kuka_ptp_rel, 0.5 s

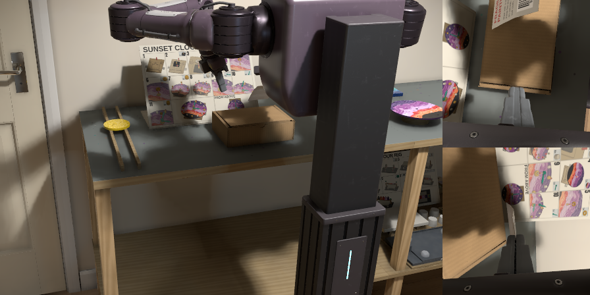R joints 99 14 -116 121 -85 -57 113, 491 -48 183, 82 1 -57, 57 1 82, 0. L joints 88 46 -88 103 -71 5 59, 502 107 185, 9 -34 -94, -100 -4 -8, 0. Torso joints 796. Base. Camera -1040 609 695, 87 -28 -41, -30 -95 2

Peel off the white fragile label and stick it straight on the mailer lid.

R: PTP_REL {A1 5.50, A2 -9.39, A3 -4.32, A4 -0.84, A5 0.27, A6 5.81, A7 9.13}
L: PTP_REL {A1 0.10, A2 -0.06, A3 0.06, A4 -0.05, A5 -0.12, A6 0.09, A7 0.05}
SET_torso({t1 -1.1})
